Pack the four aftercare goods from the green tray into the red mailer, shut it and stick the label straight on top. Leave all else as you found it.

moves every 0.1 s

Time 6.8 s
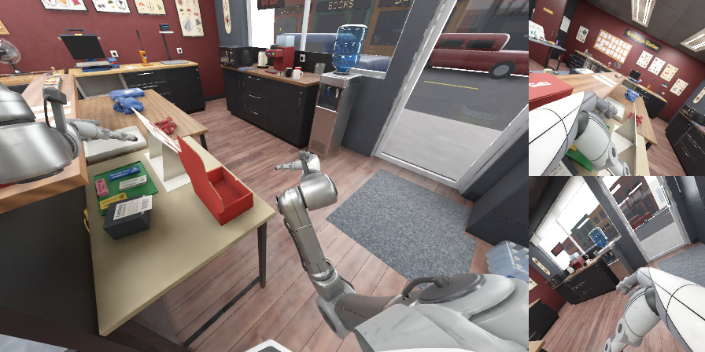C539 R523591382443534574580502560104t509490633i525612635m507613635r489613631e551647285 L399551359524543587595507471104t509510633i525388635m506387635r489387631e355517246 E480539

R501499499 L501499499
R501497499 L501497499
R501491499e500492501 L501491499e500493502
R501484499e500484499 L501483499e500484502
R501477499e499478501 L501476499e500479502
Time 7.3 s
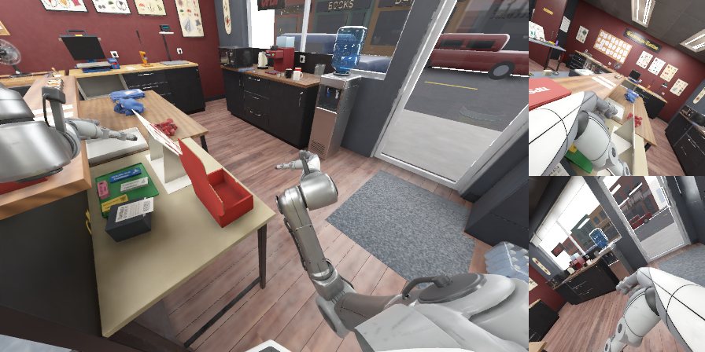C539 R523590382443535574580502560104t509490633i525612635m507613635r489613631e551648286 L399551359524543587595507471104t509510633i525388635m506387635r489387631e355518246 E480539

R501472499e497476506 L501472499e501478501
R500474500e498477505 L501474499e501478501
R500477500e499478502 L501476499e500478501
R501479499e500479500 L501478499e500480502
R501478499e500479500 L501477499e500480502
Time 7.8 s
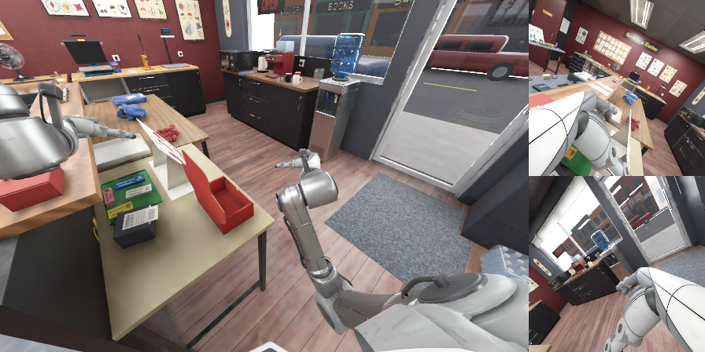C539 R523589382443535574580502560104t509490633i525612635m507613635r489613631e550647287 L399550359524543587595507471104t509510633i525388635m506387635r489387631e355517246 E480539

R501478499e500479500 L501478499e500480502
R501478499e500478500 L501478499e500479502
R501479499e501478499 L501479499e500479502
R501482499e502480496 L502482499e500480503
R501489499e502485494 L502488499e500486504
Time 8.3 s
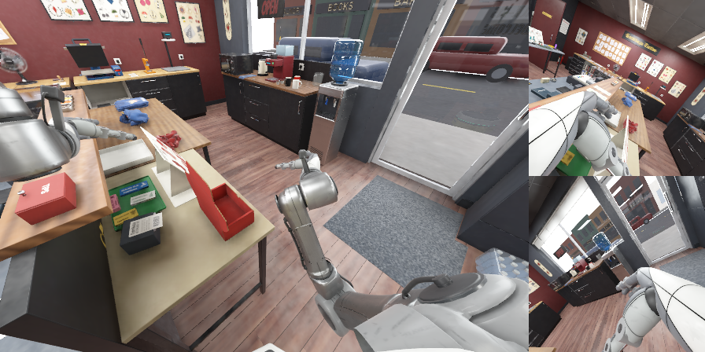C539 R523590382443535574580502560104t509490633i525612635m507613635r489613631e551647286 L399551359524543587595507470104t509510633i525388635m506387635r489387631e355517246 E480539

hold
hold
hold
hold
hold
E493500
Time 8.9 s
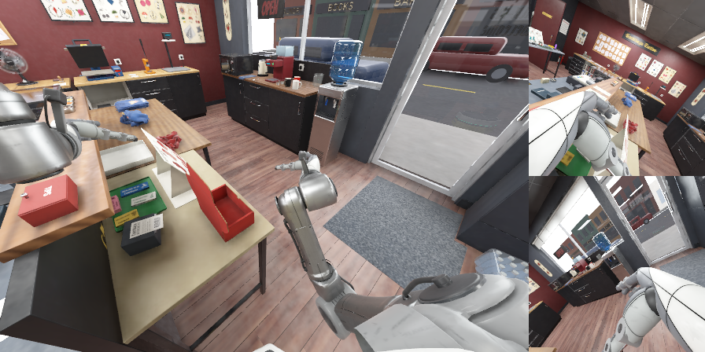C539 R523591382443535574580502560104t509490633i525612635m507613635r489613631e551647285 L399552359524543587595507471104t509510633i525388635m506387635r489387631e355517246 E480539

E471501
E438501
E406502
E387502
E387503
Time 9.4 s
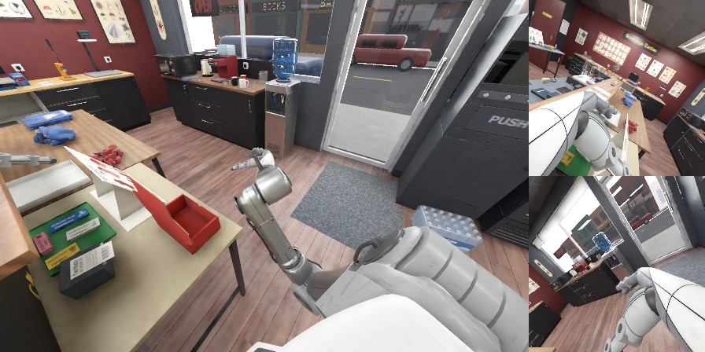C540 R473591382422535552556502583104t509490633i525612635m507613635r489613631e530647299 L363551321495543590600507503104t509510633i525388635m506387635r489387631e357517200 E461540

E407502
E440501
L501499500
hold
hold
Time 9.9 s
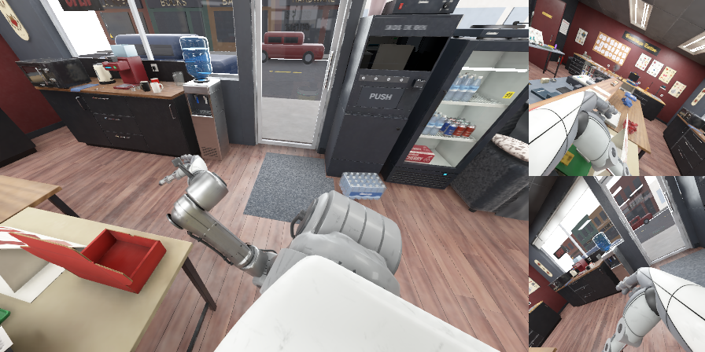C540 R424590366409535524526502596104t509490633i525612635m507613635r489613631e506646306 L340551272466543584594507535104t509510633i525388635m506387635r489387631e374517156 E442540

hold
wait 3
Li499500500m500507500r500502500
Li496500500m499528494r499521500
Li493500500m499554474r499555485
Li493500500m500556451r500564458
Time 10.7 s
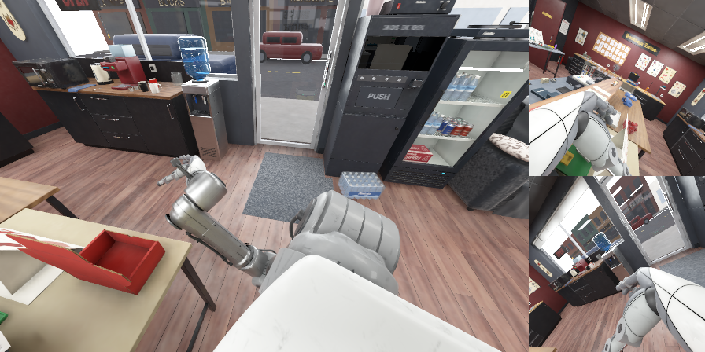C540 R424590365409535524526502597104t509490633i525612635m507613635r489613631e505646306 L340551271466543583593507535091t509510633i521388635m506417628r488411630e374517155 E442540

Lm501535457r501546444
Lm501512475r502517456
Lm501503492
Lm500501494r501500493
hold
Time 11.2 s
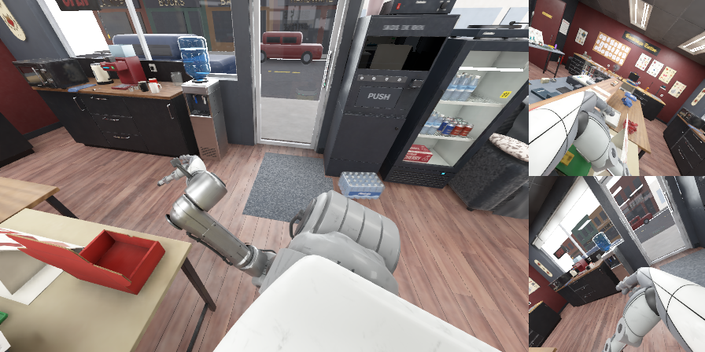C540 R424590365409535524526502597104t509490633i525612635m507613635r489613631e505646306 L340551271466543583593507535073t509510633i517388634m507453584r489457573e374517155 E442540

Lr500500499
hold
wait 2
Ri498500500m499486499r500495501
Ri495500500m498458489r499471498
Ri493500500m499440463r499437474
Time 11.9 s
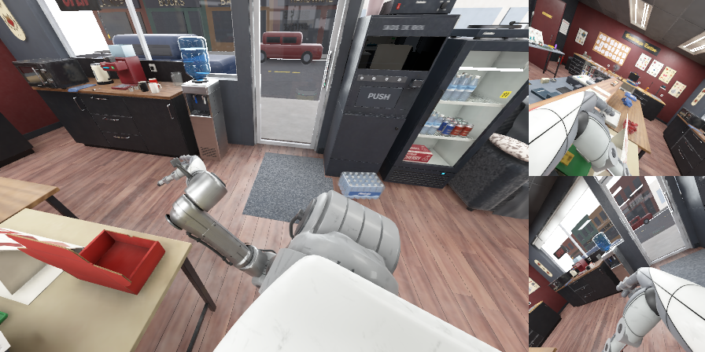C540 R424590365409535524526502597098t509490633i523612635m505596634r488604632e505646306 L340551271466543583593507535074t509510633i517388634m506453581r490457572e374517155 E442540

Ri494500499m501451449r501438447
Rm502476458r505464447
Rm501494479r503490468
Rr499498490
Rm500500498r500500494
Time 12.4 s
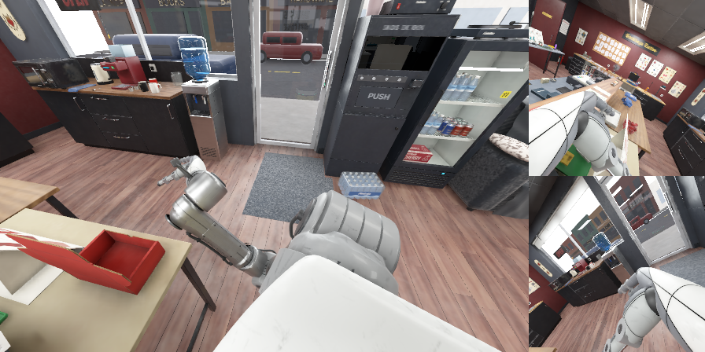C540 R424590365409535524526502597072t509490633i517608636m507547581r490543576e505646306 L340551271466543583593507535074t509510633i517388634m506453581r490457571e374517155 E442540

hold
Rr500501497
hold
hold
R498499504504495499500t500503501i499502500e514498517 L507496494502495494500t500497501i499506502
R495498508509491497500t501507501i499498500e525497528 L512492488504491488500t501493501i499510502
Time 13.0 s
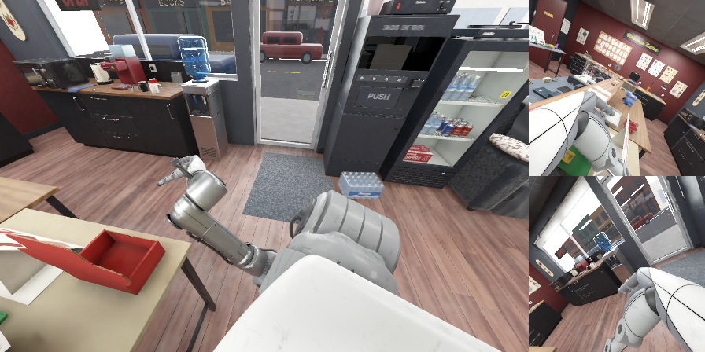C540 R423590366409535522524500597072t509490633i517608636m507547580r489543571e508646309 L341551270465543583593503538073t509510633i517389634m506453581r490457572e375516155 E442540

R496498510511489497500t501510501i499494500e528495529 L515490487505489486500t502490501i500512501
R496498510511488497500t502511500i500491500 L515491487505488485500t502489500i500511500
R495499510511488496500t501509500i500490500 L514492487505488485500t501491499i500508499
R494498509512488496500t501509500i500490500 L513492488505488485500t502491500i500508500
R494498508512488497500t501509500i500489500 L512492489505488485500t501496500i500504500
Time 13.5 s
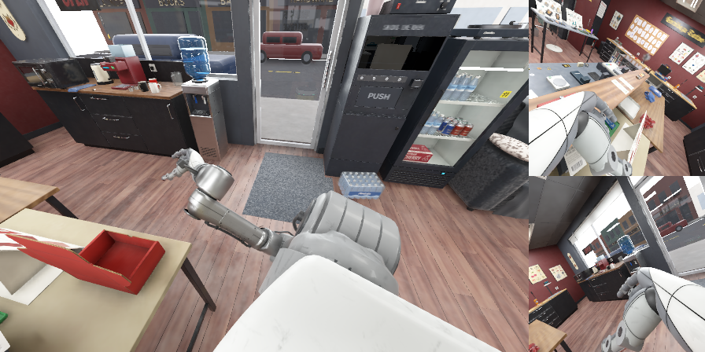C540 R419590370408538510503479598051t511505634i516596636m507547580r489543571e521643322 L347547263459545579580476555049t511495634i516406635m506453581r490457572e376512155 E442540

R495498509511488497500t501510500i500489500 L512493489505488485500t501495500i500504500
R496498509511488497500t501509500i500490500 L513493490505488485500t501496500
R496497508511488497500t501509500i500490500 L512493491505488485500
R496497508511489497500t501509500i500495500 L511494493505488486500t500495500i500506500m500500499r500500499
R496497508511489497500t501508500i500495500 L510495493505488486500t500501500i500501500r500499500
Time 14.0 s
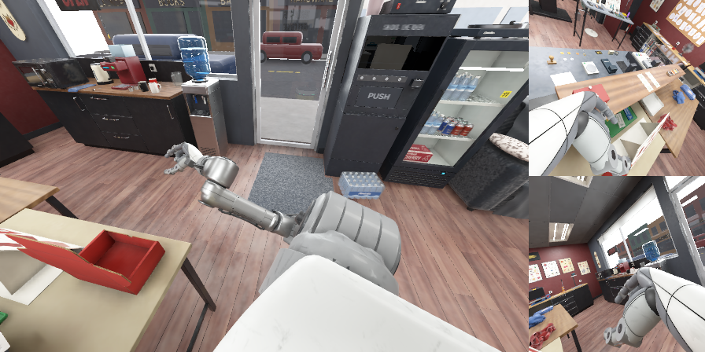C540 R416589374410543499481461590029t513519634i516581636m507547580r489543571e532635335 L352544258455549574557451567041t512489634i516411635m506453580r490457571e377510156 E442540

R496498507511488497500t500504499i501490498m500500499r500500499 L510496494505487486500t500499500i500503500
R496498506512488497500t500497500i500498500m500499500r499500500 L510496494505486486500t500501500i500497500
R497498506512488497500t500499500i499500500m500500501r500500501 L509496496505487487500
R497497506511488497500t500504500i500498500m500500501r500500501 L508496497505487487500m500500501r500501500e499496508
R498497506511488496500t501516497i501486497m500500497r500500497 L508497497505486487500
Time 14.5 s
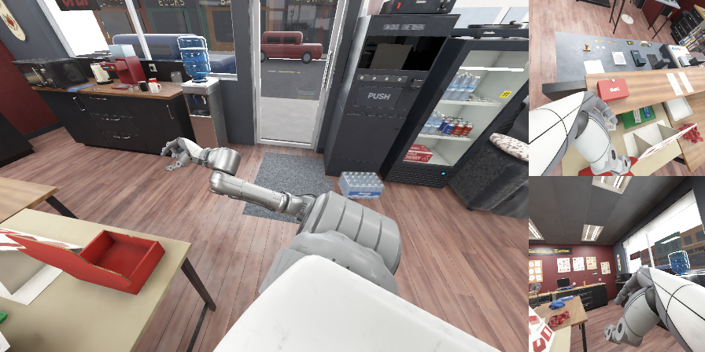C540 R414589377414549490460446574024t514522634i516577635m507547581r489543572e542623349 L357543255451555568526435571041t512488634i516410636m506453580r490456572e376509159 E442540

R498497505511488496500t500502500i500501500m500501500r500500499 L508497498505486487500
R498497504512488497500 L507498498504487487500
R498497503511488497500m500500502r500500502 L506498499505487487500
R498497503511489497500 L505499499505486487500
R499497504512489497500 L505499499505485488500
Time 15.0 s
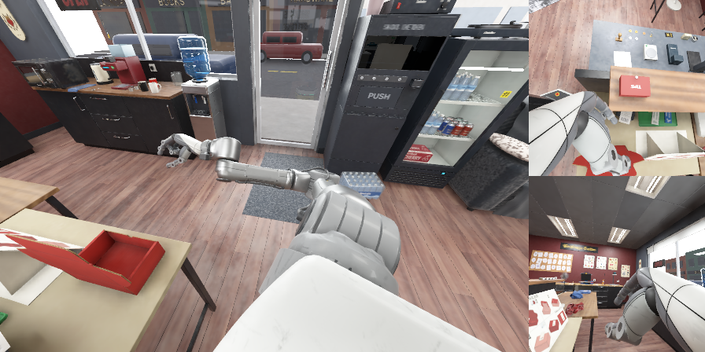C540 R412589379420558483443436552022t514524634i516577635m507547581r489543571e550603362 L360542255448561560491427567041t512488634i516410636m506453581r490457571e375509163 E442540

R499497503512488497500 L505499500504486488500
R500497503511488497500 L505499501505486488500
R500497503511489497500 L505499501505486488500
R500497503512489498500 L505499501505485489500
R501497503512489498500 L504500502505485489500
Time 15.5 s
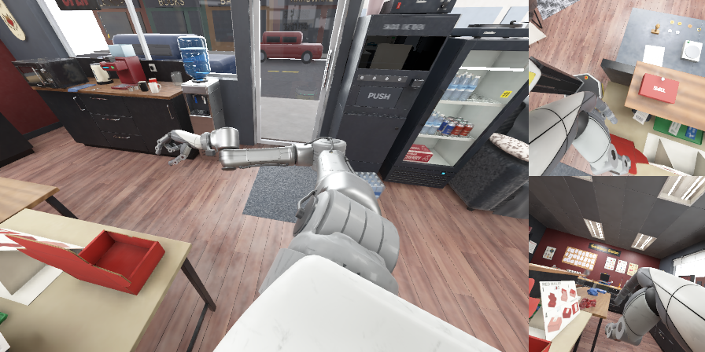C540 R412589381427565480432431525022t514524634i516578635m507547581r489543572e552578371 L362542255447568551458427554041t512488634i516410636m506453581r490457571e374510166 E442540

R502497503512488497500 L504500502505485488500
R502497503511488497500e488449510 L504501503505486488500
R503496504511489497500 L503501503505485489500
R504497504511489497500 L504501503505485490500
R505496504512488498500 L505502504505485490500e498504501
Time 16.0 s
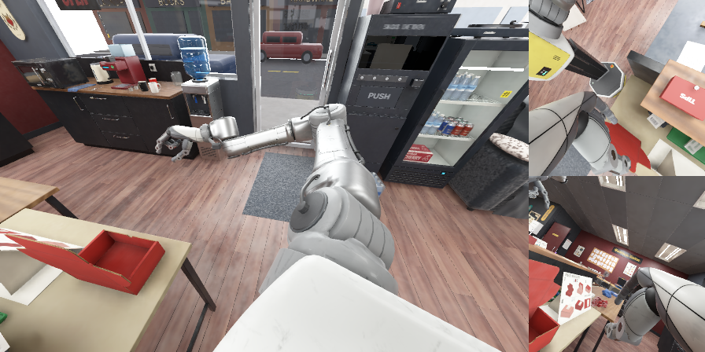C540 R413588384434573481427432496022t514524634i516578635m507547581r489543572e548555376 L364543257449575542431435533041t512488634i516410636m506453581r490457571e373512168 E442540

R506497504512488498500 L505503505505485490500e498504501
R506496505511488497500 L505503505505485489500e498505501
R506496505511488497500 L505504506506484490500
R507496505511488497500 L505505506506484490500
R508496505511488498500 L506506507506484490500
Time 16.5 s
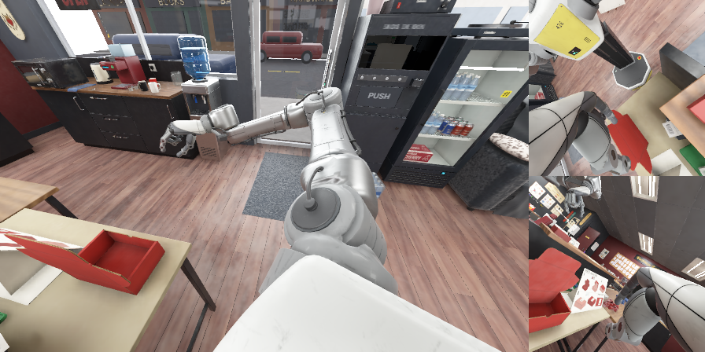C540 R416587387441579483428439467022t514524634i516578635m507547581r489543572e543546376 L367545261452581535415448505041t512488634i516410636m506453581r490457571e372514168 E442540

R509495506511488498500 L506506508506484491500
R511495506511488497500 L507508509505484491500
R512495507511489497500 L508509510505484491500
R513495507511489497500 L508510511506484491500
R514494507511488497500 L508512512506484492500
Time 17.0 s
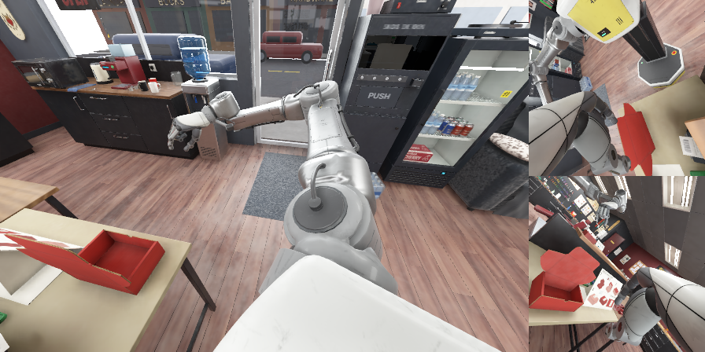C540 R422585391447584488435451441022t514524634i516578635m507547581r489543572e539542377 L371550266457586528411463474041t512488634i516410636m506453581r490457571e370517168 E442540

R516494508511488497500 L509514512506484492500
R517494508511488497500 L509514514506484492500
R519494508511488497500 L510516515506483492500
R519494508511488497500 L510517516506483492500
R521494508511488497500 L511519516506483493500
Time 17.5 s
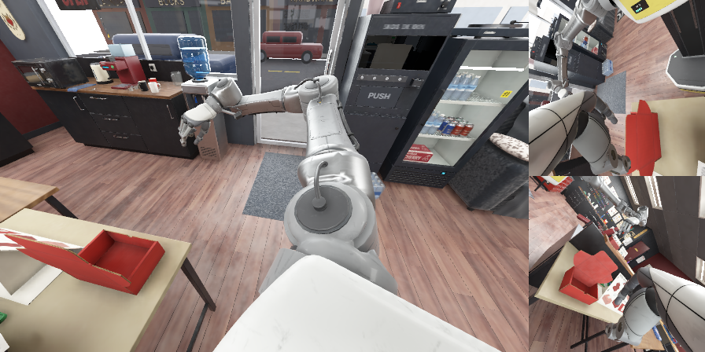C540 R432583397453588495449468420022t514524634i516578635m507547581r489543572e538539376 L375558275462589523419480444041t512488634i516410636m506453581r490457571e369521168 E442540

R522493508511488497500 L511520517506483493500
R523494508511488497500 L512521518505483493500
R524494508511488497500 L512521519505483493500
R525494509511488497500 L512522519506483493500
R524495508510489498500 L512521518506485494500
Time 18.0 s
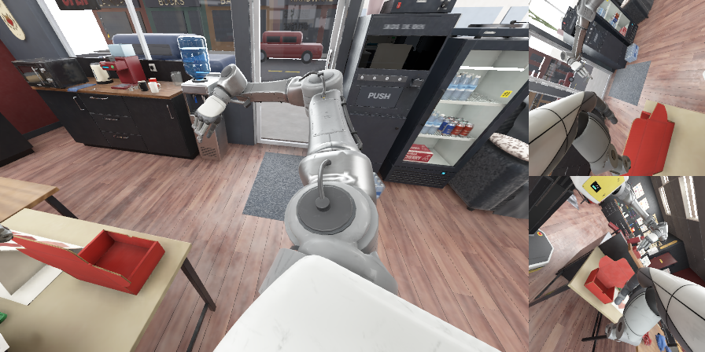C540 R445580402458591503467488407022t514524634i516578635m507547581r489543572e540535376 L382570285467592519440495420041t512488634i516410636m506453581r490457571e368523173 E442540

R515496504506493498500 L507514511504491496500
hold
L500500498501499500500
R499499498501500500500
hold
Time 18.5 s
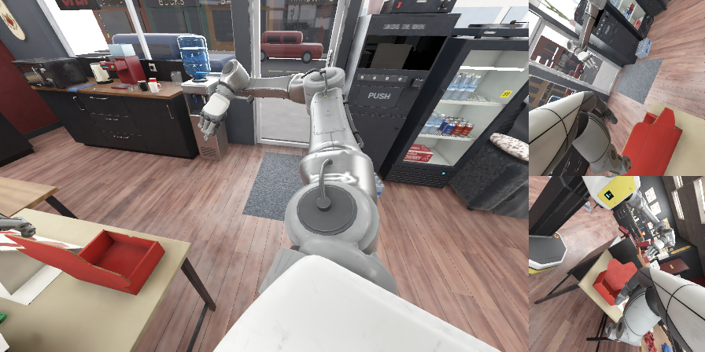C540 R448580404459591506472494404022t514524634i516578635m507547581r489543572e540534375 L383573288469593520447500415041t512488634i516410636m506453581r490457571e368523174 E442540

hold
hold
hold
R500498497
R501497496 L500499497
hold
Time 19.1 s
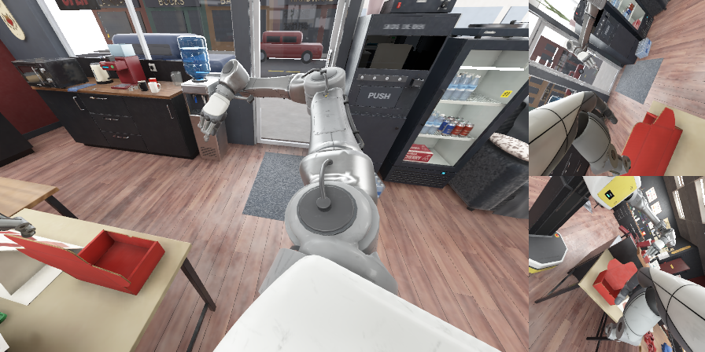C540 R448580403459591506472494404022t514524634i516578635m507547581r489543572e541534375 L383573288468593520447500415041t512488634i516410636m506453581r490457571e368523174 E442540

hold
hold
hold
Le503490502
Le507477501
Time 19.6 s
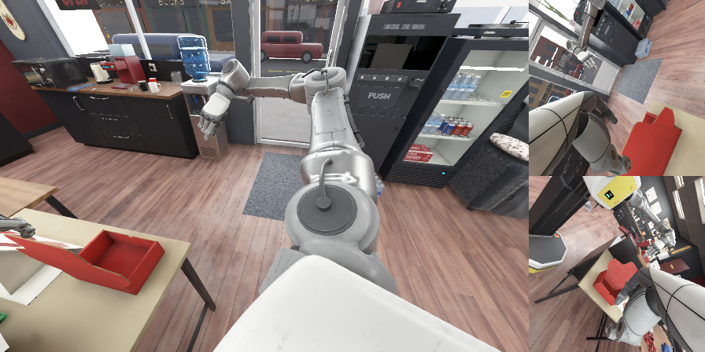C540 R448579403459591506472494404022t514524634i516578635m507547581r489543572e541534375 L383573288468593520447500415041t512488634i516410636m506453581r490457571e368521174 E442540

L502498498e511469503
L502499498e512468504
Le513469505
Le513472506
Le513474507
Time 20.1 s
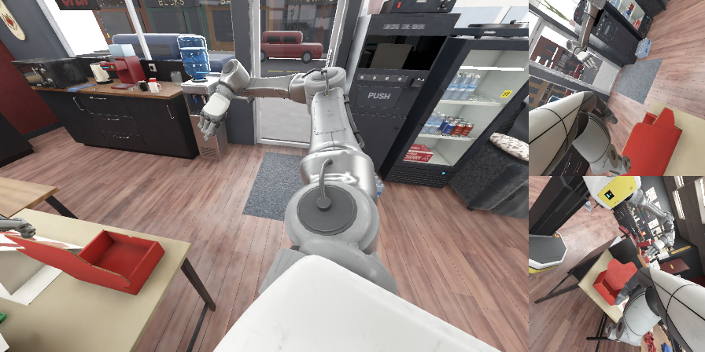C540 R448579403459591506472494404022t514524634i516578635m507547581r489543572e541534375 L383573288468593520447500415041t512488634i516410636m506453581r490457571e375504175 E442540

Le512476508
Le512478508
Le509485507
hold
hold
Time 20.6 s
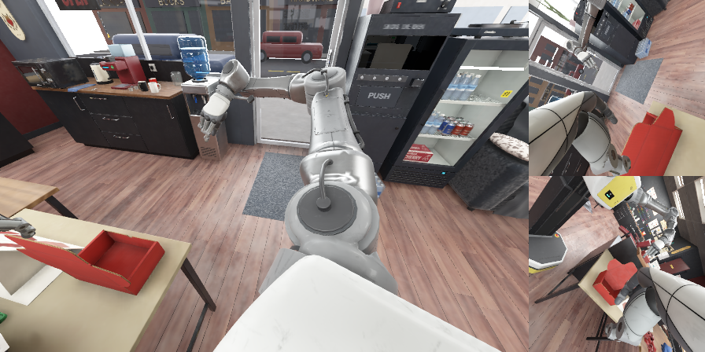C540 R448580403459591506472494404022t514524634i516578635m507547581r489543572e540534375 L383573288468593520447500415041t512488634i516410636m506453581r490457571e380495178 E442540

hold
E506501
E525503
E555507
E589511
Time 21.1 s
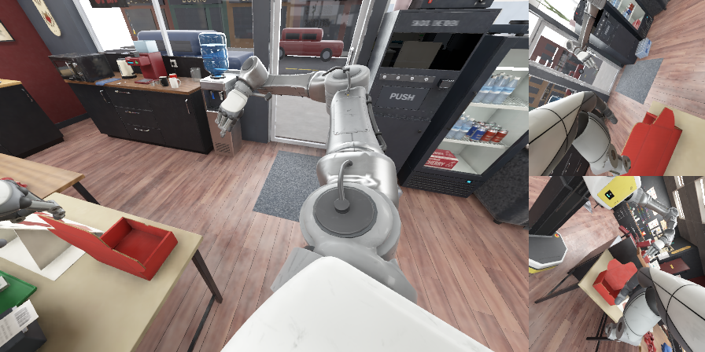C541 R471579408460591511460494408022t514524634i516578635m507547581r489543572e559534369 L392573302471593524436500423041t512488634i516410636m506453581r490457571e375494193 E449541

E619514
E640517
E651518
E649517
L499499499 E634515
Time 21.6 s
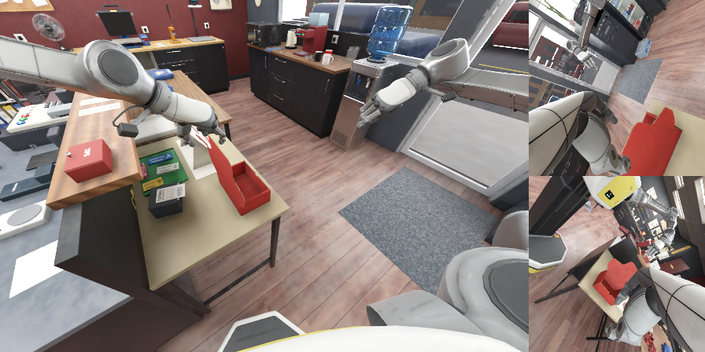C546 R598577381478591535409494459022t514524634i516578635m507547581r489543572e637532293 L468571355494593537401500485041t512488634i516410636m506453581r490457571e383493286 E491546

E608513
E573509
hold
hold
hold
